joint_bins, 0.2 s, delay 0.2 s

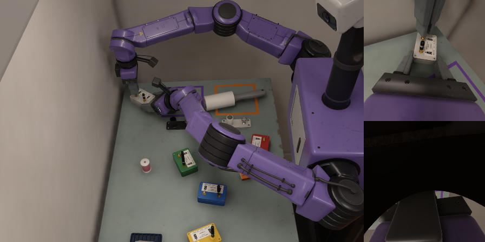R joints 109 28 63 55 81 104 162, 649 -255 861, 0 0 -100, 13 -99 0, 7. L joints 109 -15 56 72 -118 -40 -77, 592 -231 822, 71 -45 -54, -54 -84 0, 54. Torso joints 589. Base. Camera 319 694 1815, 12 -64 -76, -99 -8 -8

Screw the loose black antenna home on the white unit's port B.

128 125 126 124 130 130 74 47 128 128 128 128 128 128 128 121 128 128 128 128
